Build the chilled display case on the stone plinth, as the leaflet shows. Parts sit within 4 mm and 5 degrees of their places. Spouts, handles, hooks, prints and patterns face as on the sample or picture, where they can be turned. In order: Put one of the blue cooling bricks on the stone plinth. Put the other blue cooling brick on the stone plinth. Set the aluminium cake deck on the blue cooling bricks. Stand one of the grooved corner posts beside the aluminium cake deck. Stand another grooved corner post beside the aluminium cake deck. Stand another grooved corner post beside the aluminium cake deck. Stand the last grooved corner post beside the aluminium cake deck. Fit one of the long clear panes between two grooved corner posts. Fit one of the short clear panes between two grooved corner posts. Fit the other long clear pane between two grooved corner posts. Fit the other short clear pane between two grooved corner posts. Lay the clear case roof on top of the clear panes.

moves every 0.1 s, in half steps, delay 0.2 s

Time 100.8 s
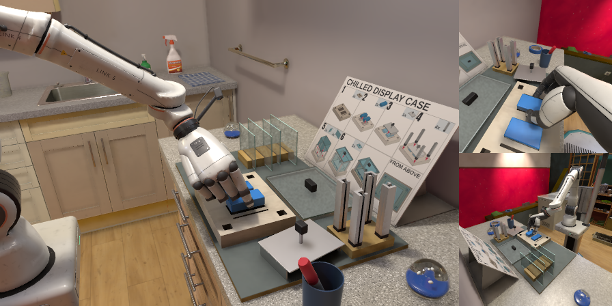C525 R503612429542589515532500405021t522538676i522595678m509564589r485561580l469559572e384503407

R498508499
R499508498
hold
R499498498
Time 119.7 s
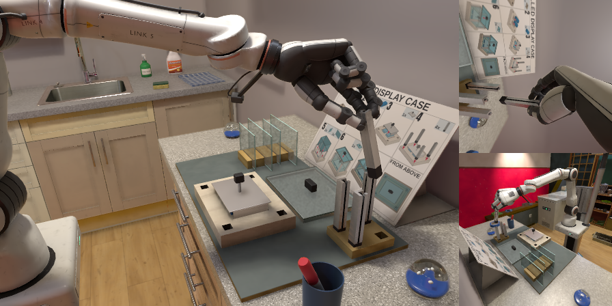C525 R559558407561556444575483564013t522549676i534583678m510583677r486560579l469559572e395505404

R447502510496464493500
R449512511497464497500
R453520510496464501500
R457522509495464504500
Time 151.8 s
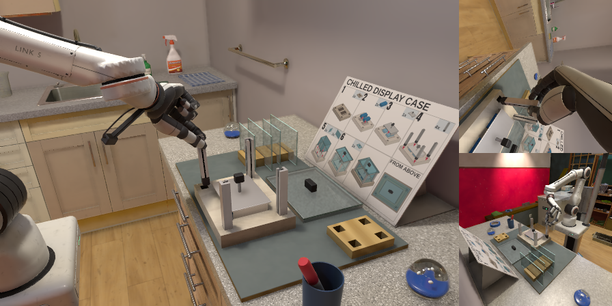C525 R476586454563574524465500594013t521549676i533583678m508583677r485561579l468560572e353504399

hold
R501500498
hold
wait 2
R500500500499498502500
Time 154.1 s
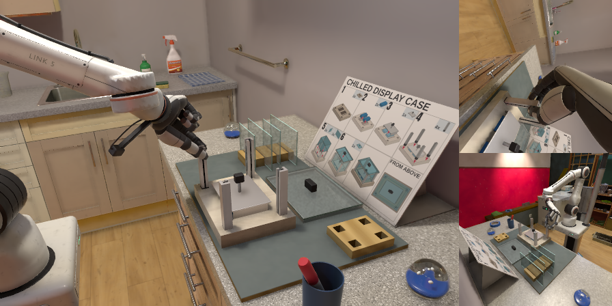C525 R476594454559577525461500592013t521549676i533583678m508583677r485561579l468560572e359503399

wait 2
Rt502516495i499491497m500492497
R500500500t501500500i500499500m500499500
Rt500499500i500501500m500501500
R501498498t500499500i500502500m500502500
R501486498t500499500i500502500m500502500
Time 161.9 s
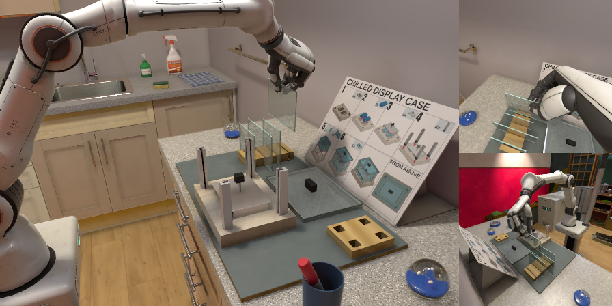C525 R535565498486588545595499531000t521558676i534576677m508576677r486560580l469559572e418517419

R469460401
R468464399
R468468399498500501500
R467472401
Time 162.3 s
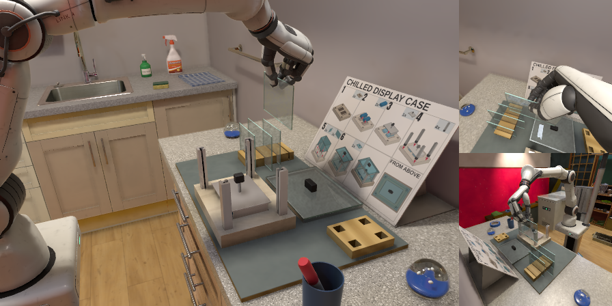C525 R529555477487588545596499529000t521558676i534576677m508576677r486560579l469559572e408510410

R465474402498500501500
R465480404
R467500410499502502500
R470526421
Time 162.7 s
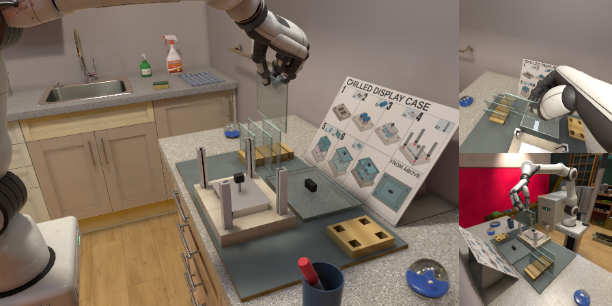C525 R523549456489588545596498528000t521558676i534576677m508576677r486560579l469559572e398506404

R481548449
R490558472500498500500
R495550489
R496534495498500501500
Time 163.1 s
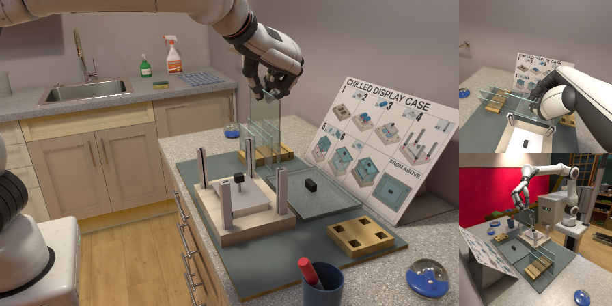C525 R518556442489588546596498527000t521558676i534576677m508576677r486560579l469559572e391504400

R498516499
hold
hold
hold
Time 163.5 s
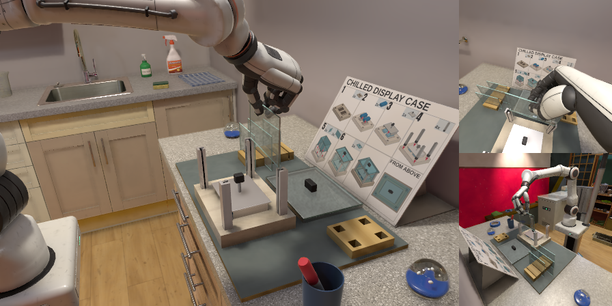C525 R517562441488588545596499527000t521558676i534576677m508576677r486560579l469559572e390504400

R498498501500498500500
R499500502501494498500
R499504504501492496500
R499506502501494498500
R498508501
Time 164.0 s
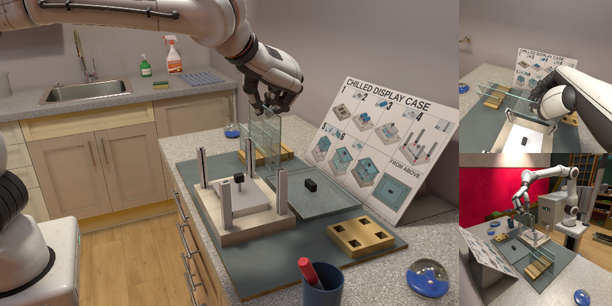C525 R517563442488588545595497530000t521558676i534576677m508576677r486560579l469559572e391504400

R498510499
R498508499
R498506499
R498504499
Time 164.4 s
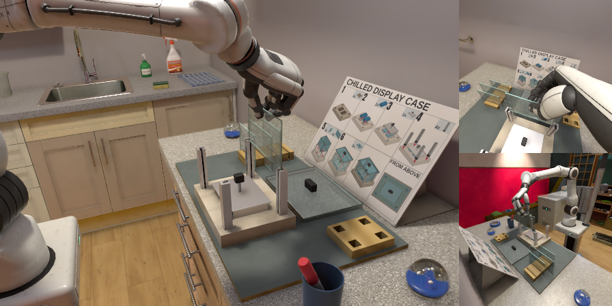C525 R517565442488588545595497532000t521558676i534576677m508576677r486560579l469559572e392504400

hold
hold
hold
R500510500
R500524500
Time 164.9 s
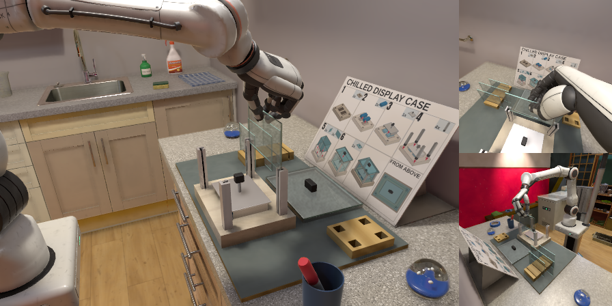C525 R517566442488588545595497532000t521558676i534576677m508576677r486560579l469559572e392504400

R498544501
R498558499
R498570499
R499572498
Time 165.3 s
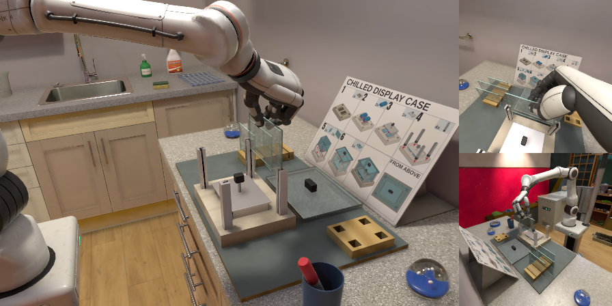C525 R518570442488588545595497532000t521558676i534576677m508576677r486560579l469559572e393505400

R499564498
R498554499
R498536499
R498522499
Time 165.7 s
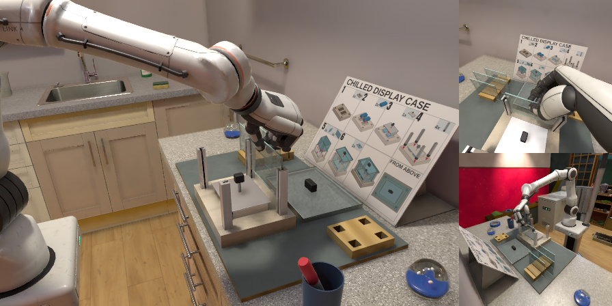C525 R518587442487588545595497532000t521558676i534576677m508576677r486560579l469559572e396505400

R498508499
hold
R498500501
hold
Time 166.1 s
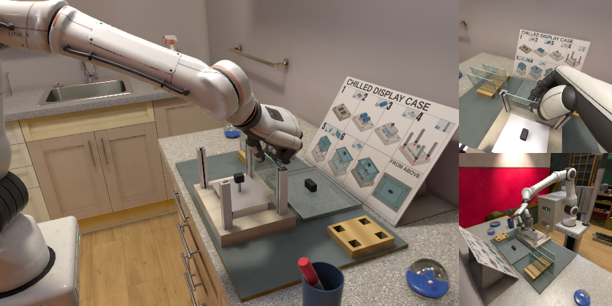C525 R517593442488588545595497532000t521558676i534577677m508576677r486560579l469559572e397506400

Rt501515495i498493498m500492497
Rt500505498i499497499m500497499
R498498499t500499500i500501500m500501500
Rt500499500
R499496498t500499500i500502500m500502500
R500486500t500498500i500502500m500502500
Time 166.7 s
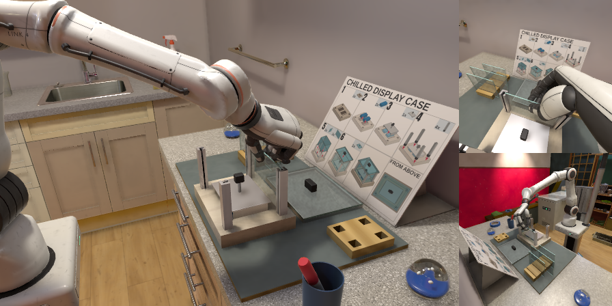C525 R517593442488588545595497532000t521557676i533577678m509577678r486560579l469559572e397506400

R498472501t500495500i500505500m500505500r500499502l500499502
R498452509t500495500m500505500r501496504
R502446520t500496500r500498508l501497507
R508462554r500499506l501499504
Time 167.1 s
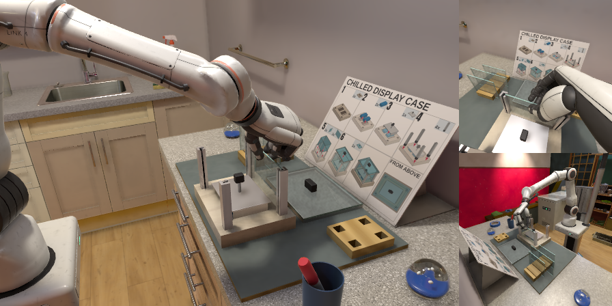C525 R518590442488588545595497532006t521553676i533580678m509580678r486560580l469559573e397506400

R515490585r500500504l501498507
R518506603499498502500r500500503l501499506
R517508601r500500503l501498504
R517506601i500501500r500500503l501500502
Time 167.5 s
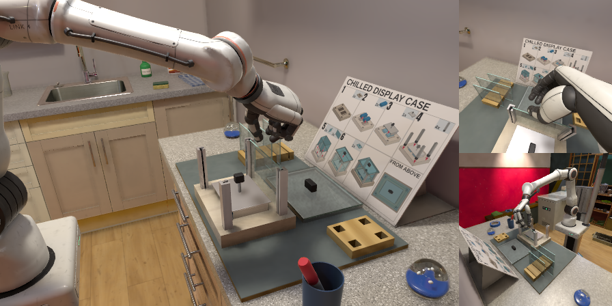C525 R519582451488588545595497532013t521550676i534583678m509584678r486557587l469557578e397506402

R516506604502502499500r500500503l500500501
R516508604r500500503
R518508603
R518508603500502500500
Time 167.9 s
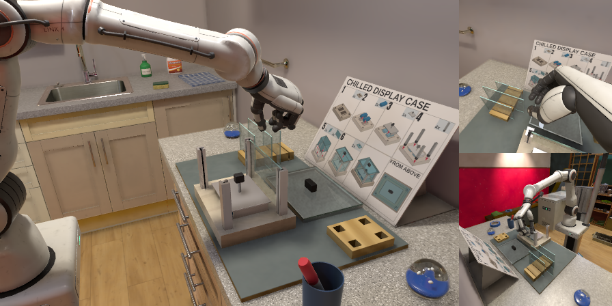C525 R524585476485589544594499533013t521550676i534584678m509584678r486557592l470555584e405509408

R518508603
R517508591
R512508576502500499500
R507514546
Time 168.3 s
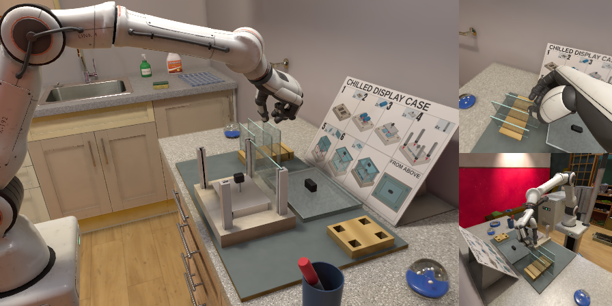C525 R527587496485589543595501532013t521550676i534584678m509584678r486557593l469555584e413514417

R503518516
R500512500
hold
hold
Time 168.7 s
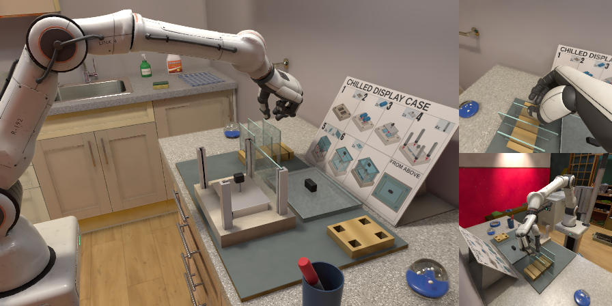C525 R530590510484589543594501533013t521550676i534584678m509584678r486557593l469555584e418518422

hold
R496508499
R494518500
R496530501
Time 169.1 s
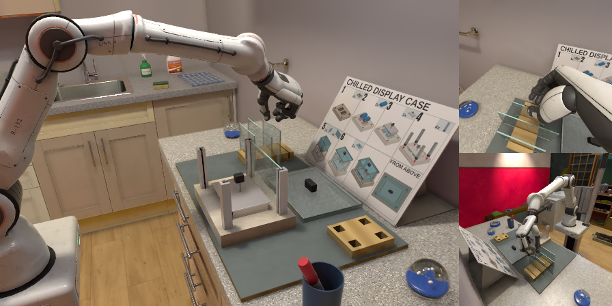C525 R530591510485589544595500533013t521550676i534584678m509584678r486557593l469555584e418518422

R498536501t500502500i500498500m500497500
R498532499t500504500i500496500m500495500
R497524497m500495500
Rt500503500i500496500m500495500
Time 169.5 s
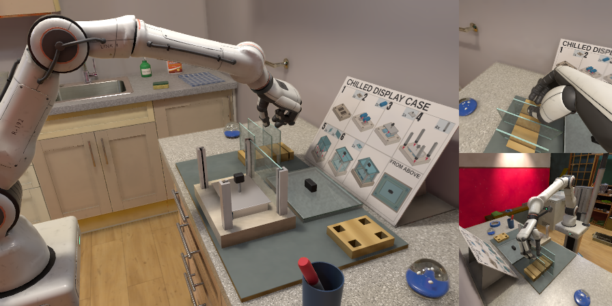C525 R529597511485589544595500533012t521550676i534584678m509583678r486557593l469555584e418519423

R499502498t500503500i500496500m500495500
Rt500503500i500496500m500495500
Rt500499500i500496500m500499500
Rt500501500i500499500m500499499
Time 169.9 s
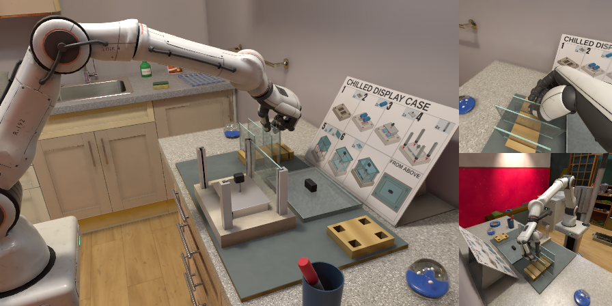C525 R529601511485589544595500533003t521554676i534579678m509577678r486557593l469555584e419519423

Rt501509497i499498498m500495497r500500499l501500499
R498496499t502518494i498494497m499491496r500500496l501501496
R498484499t502522492i498491497m499489495
R497468497i498491497r500500496l501501496
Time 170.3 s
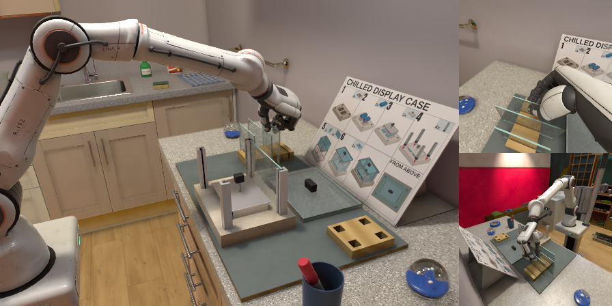C525 R529601511485589544595500532000t521554676i533576677m509576678r486557593l470555584e419519423

R497440497502502499500r500500496l501501497
R498414492500504500500r500500496l501501497
R493396483500512500500r500501496l500501497
R488398472500520500500r500501496l500501497
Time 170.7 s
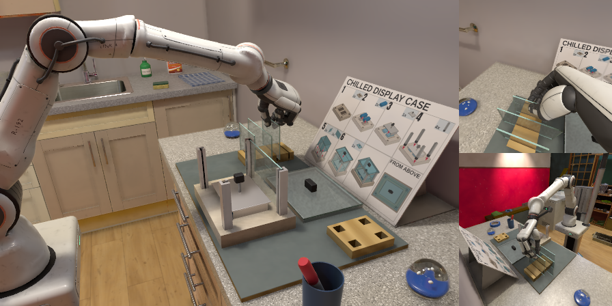C525 R529594511485588545595500532000t521556676i533575677m509575678r486557588l470557579e417518422

R481406464500528500500
R481420456498534501500r499501497l500501497
R480434454498538501500
R478440454498538501500r499502498l500501498
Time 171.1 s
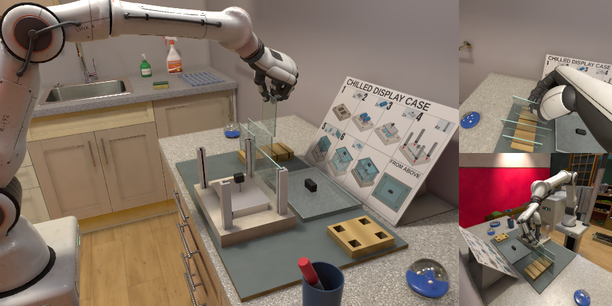C525 R528575507491588546598500521000t521556676i533575677m509575678r487558583l470558575e408512419

R476448455498538501500
R474456455498538501500
R472462456498538501500r500502498
R469466457498538501500
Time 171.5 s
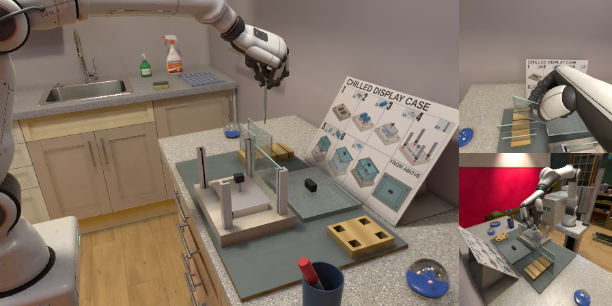C525 R524560498504588547600500493000t521556676i533575677m509575678r486559581l469559573e396507414

R467472460496538501500
R465478458496538501500
R463484459498538501500
R461490459498536501500
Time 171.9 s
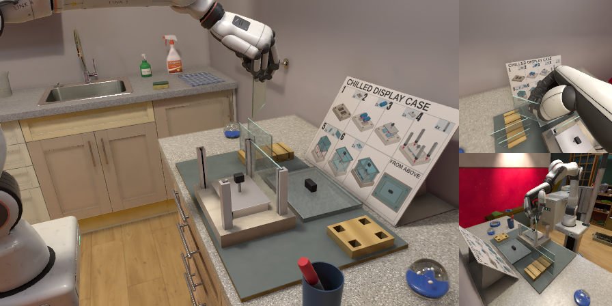C525 R518552487519588544592499461000t521556676i533575677m509575678r486561579l469559572e387504411

R459494460496536501500
R457498461496538501500
R458498463499538502500
R455502461499538502500
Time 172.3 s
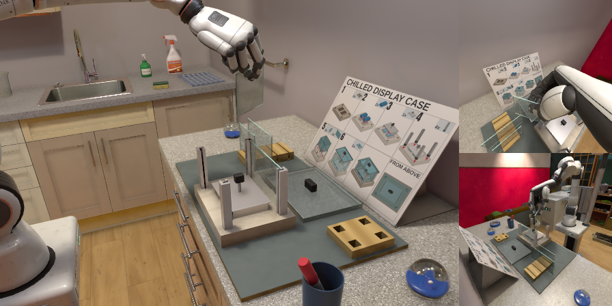C525 R511549478531588536577499437000t521556676i533575677m509575678r486561579l469559572e381503408

R458504463499538502500
R458506463499538502500
R458514463497538503500
R458526464497536503500
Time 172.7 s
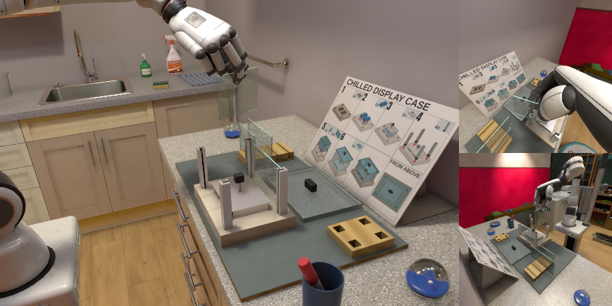C525 R502548469541587526556499417000t521556676i533575677m509575678r486561579l469559572e378503406

R469546472499530502500
R477558480499522502500
R488556487
R496536495
